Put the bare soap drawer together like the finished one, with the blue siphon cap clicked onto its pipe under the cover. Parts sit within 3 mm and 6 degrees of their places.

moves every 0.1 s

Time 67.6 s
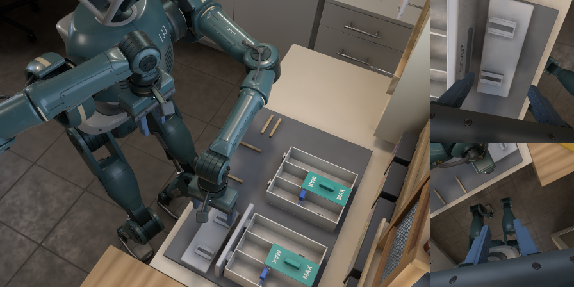C554 R465693402500600500431500428038e400650367 L497758382500600500413500550088e529692450

hold
hold
L502507499
L503515499
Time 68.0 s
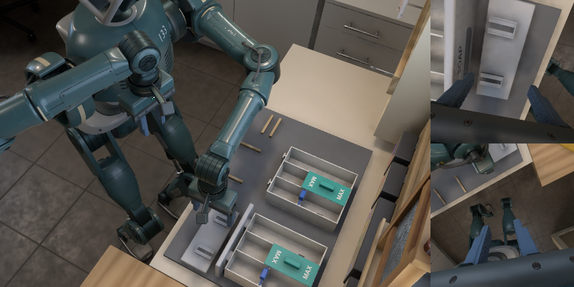C554 R465693402500600500431500428038e400650367 L497760382500600500413500550088e529693450

L504524499
L503527498500499500500
L503525498
L502521499
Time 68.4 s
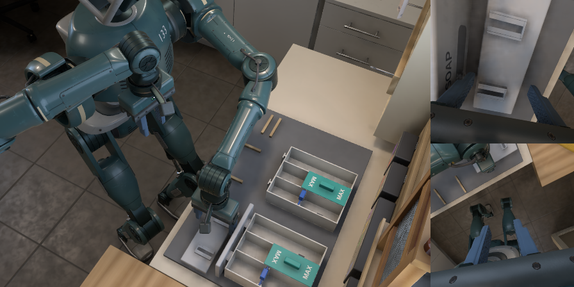C554 R465693402500600500431500428038e400650367 L498771382500600500413500549088e528699449

L501514500
L500508500
L500503500
hold
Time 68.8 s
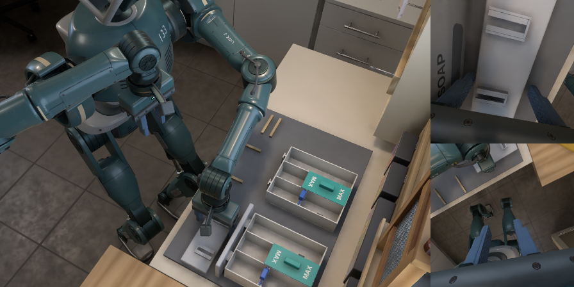C554 R465693402500600500431500428038e400650367 L498773382500600500413500549088e527701449

hold
L500503500500500500460
L500502500500500500460
L501502500500500499460
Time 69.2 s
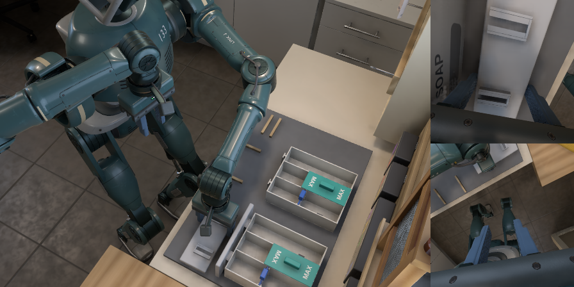C554 R465693402500600500431500428038e400650367 L498773382499600500413499549075e527701449

L502502499500500499460
L502502499500500499490
L502502499499500499490
L501502500499500499490
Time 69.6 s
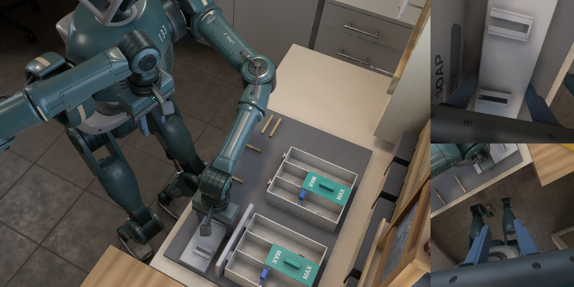C554 R465693402500600500431500428038e400650367 L498773382499600500413499549074e527701449

hold
hold
hold
hold
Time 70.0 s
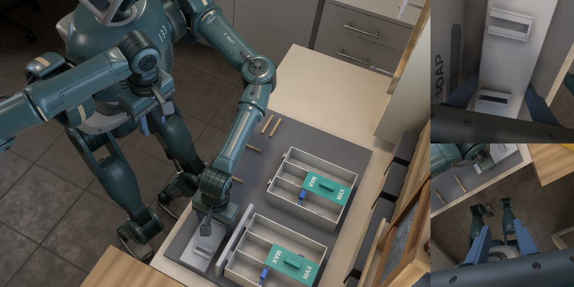C554 R465693402500600500431500428038e400650367 L498773382499600500413499549074e527701449

hold
hold
L501494500
L501485500500499500500
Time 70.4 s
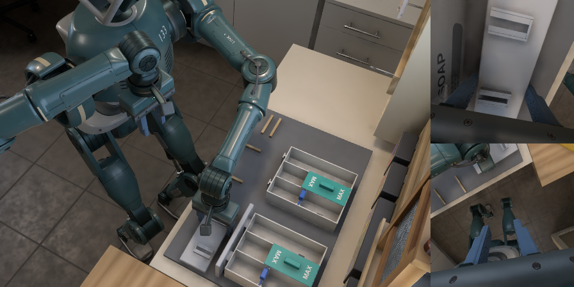C554 R465693402500600500431500428038e400650367 L498772382500600500413500549074e528701449

L501470503500497502500
L501460508500494505500
L501458516500489511500
R501501500 L501461523500485516500
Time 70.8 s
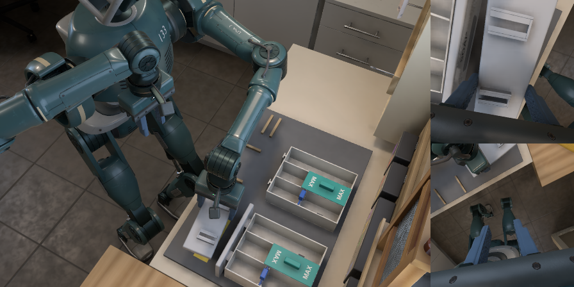C554 R465693402500600500431500428038e400650367 L499756386489599499408490538074e534694454

R507506501502502497500 L502469528500481520500e536495538
R514512502505504493500 L502477531500478523500e536503542
R523521503509507488500 L502481532501477524500
R532530504513510484500 L502483532501477524500
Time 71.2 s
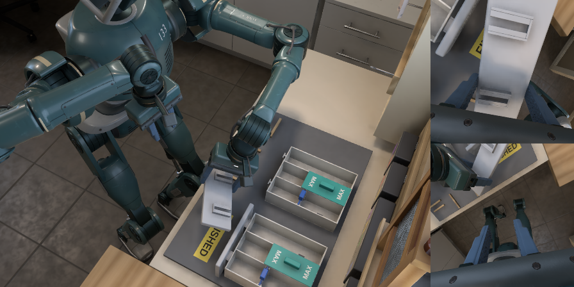C554 R472700403513599509426516434038e399653364 L500746399459591491409460508074e549694471

R539536504516512480500 L503483532500477523500
R542537504517513478500 L504482531500477523500
R541535505516513478500 L504482530500478523500
R537531504514511480500e497524491 L504484527500480521500
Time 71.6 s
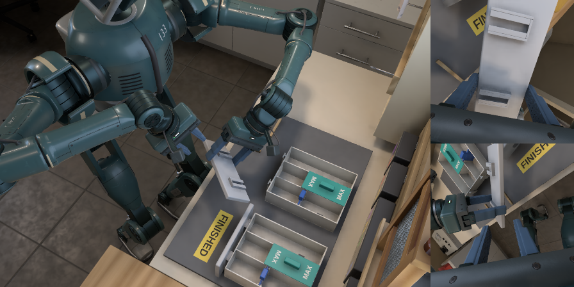C554 R490715405545586525427551455038e398666357 L502738412437573474429432480074e559700495

R527522502511508485500 L504487521500484516500
R517515501507506490500 L503491515500489511500
R509507500504503495500 L501495507500495506500
hold
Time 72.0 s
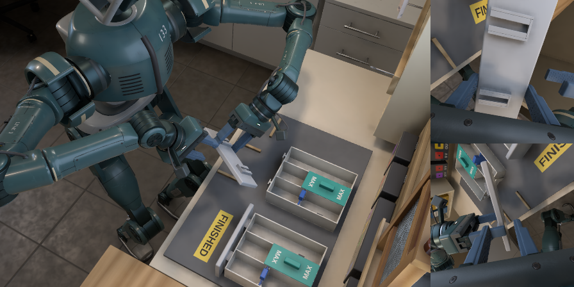C554 R496721405557577529431564466038e398671356 L503735418432564465443423471074e560704509

R500500500500500499500
hold
R500500500
R501501500500500500492
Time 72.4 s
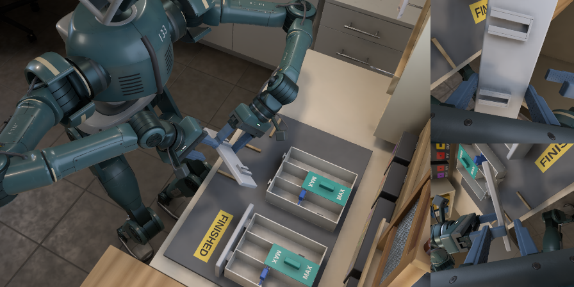C554 R496721405558576529432564466038e398671356 L503735418432564465443423471074e560704509

R505504501500500501500
R510507503500501501500
R515511505500501501500
R517515506
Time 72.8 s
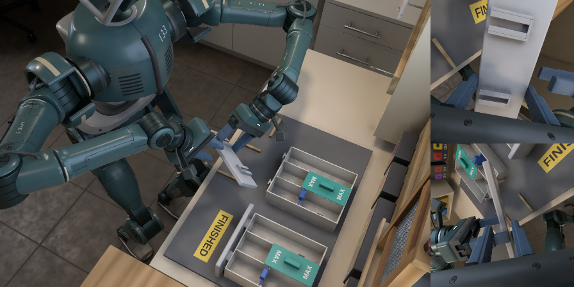C554 R501724407557577529431564466030e403671356 L503735418432564465442423471074e560704509

R514515505501500501500
R510512504
R506508503
R504505502
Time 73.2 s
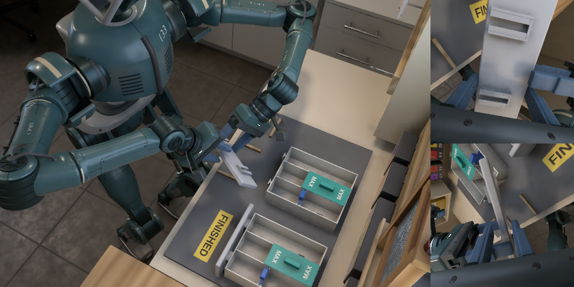C554 R505729408556577529430563467030e410672355 L503735417432564465442423471074e560704509

hold
hold
hold
R500500500500500500470
hold
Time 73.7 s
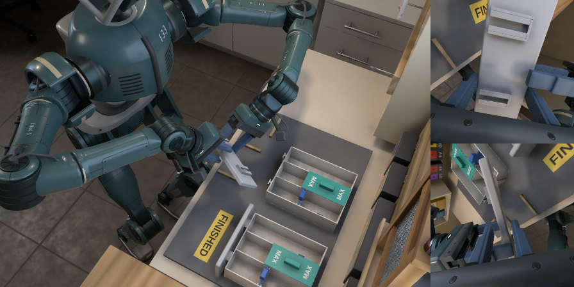C554 R505729408556577529430563467025e411672355 L503735417432564465442423471074e560704509

hold
hold
hold
hold
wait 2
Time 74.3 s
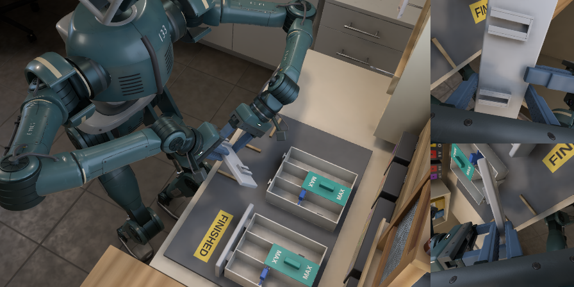C554 R505730408556578529430563466011e411672355 L503735418431564465443423472074e560704509

L499501500500500499518
hold
hold
hold
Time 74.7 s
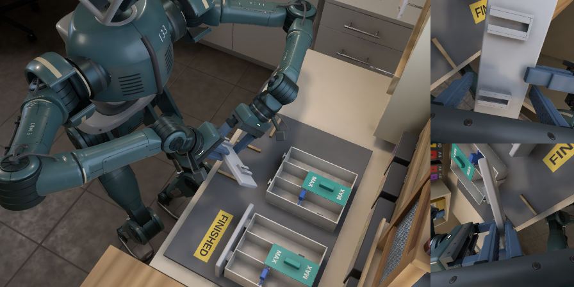C554 R505729408556577529430563467011e411672355 L503735418432564465442424472092e560704509

hold
hold
L506494503
L513487507
L523480515
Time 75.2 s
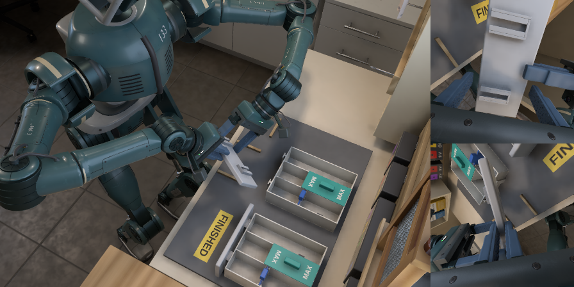C554 R505729408556577529430563467011e411672355 L505732419432565465442424471092e560703511

R500500501500501500500 L529476524
R505501502500504503500 L532479538e497490540
R512503504500509507500 L530486549e493491551
R521506506499515512500 L528492555500500501500
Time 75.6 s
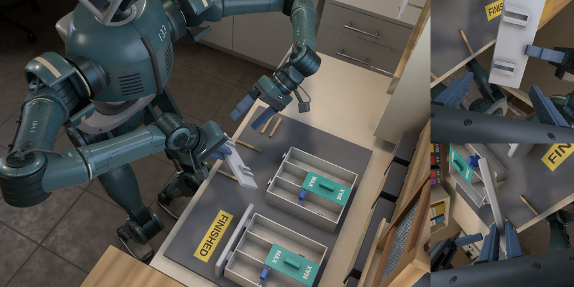C554 R508730409554580526425560472011e415669357 L518724434432565465442424472092e559699528

R527508507499520516500e551477523 L527494557
R532508509500524518500e557479530 L525495554
R533509510500525519500e558487534 L522495548
R532509510500525519500e556495537 L516497536
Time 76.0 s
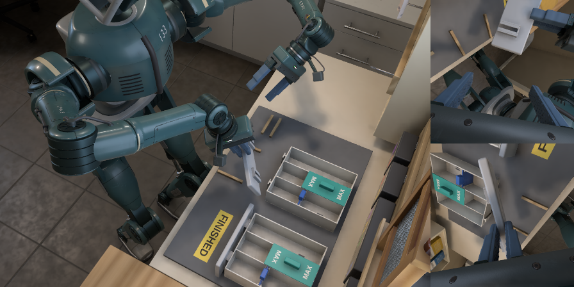C554 R520734413537592510407538500011e439661369 L529721456432564465443423472092e552697549

R532508510500525519500 L511499524
R532508511500525519500 L505500512
R531508511500524518500 L502500504
R526508509500520515500
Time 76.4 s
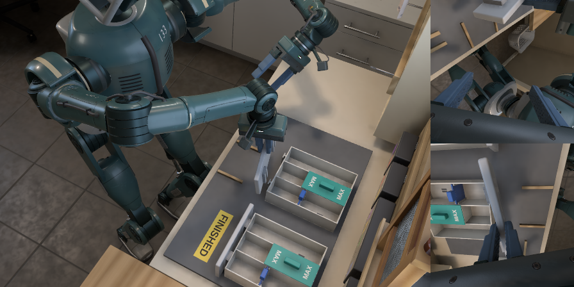C554 R534737417511599501407510535011e461665386 L532721463432564465443423472092e549697553

R519509507500515511500
R512511504499509506500
R506513502499504502500
R502509500500502500500
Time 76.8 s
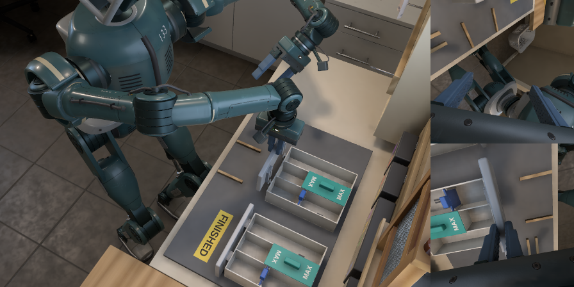C554 R539742420500600500413500549011e470672395 L532721463432564465443423472092e549697553

hold
hold
hold
R502500501499500500500
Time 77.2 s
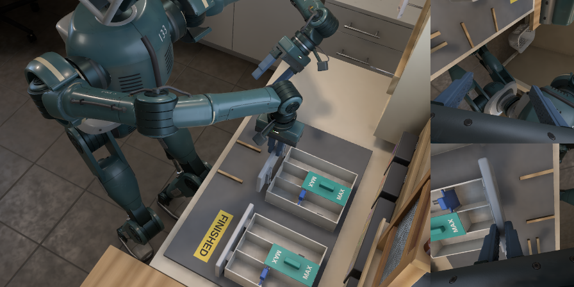C554 R539743419500600500413500550011e470672395 L532721463432564465443423472092e549697553

R504501502499500501500
R505503502499500501500
R505503502499501501500
R503504501
